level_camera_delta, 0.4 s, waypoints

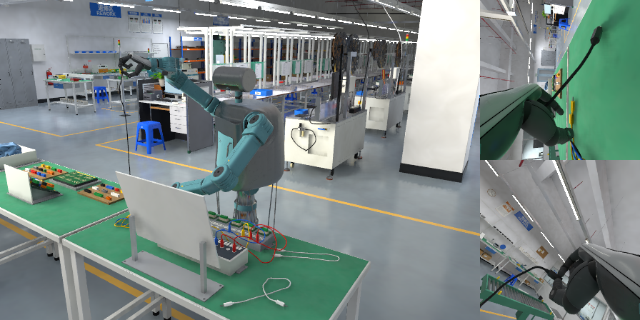R -522 110 1712, -74 57 -35, -52 -82 -24, 1, tips 18 35 107, 19 56 108, 6 45 63. L -452 778 1748, -69 71 -14, 40 21 -89, 19, tips 15 -24 124, 16 -70 125, 6 -44 80. Base. Camera 832, 0 28 96, 100 -1 0

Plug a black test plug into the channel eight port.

R500501500501500499499t502519489i504482486m500500500 L500500500500500500503t500500500i500500500m500494512 B500500500
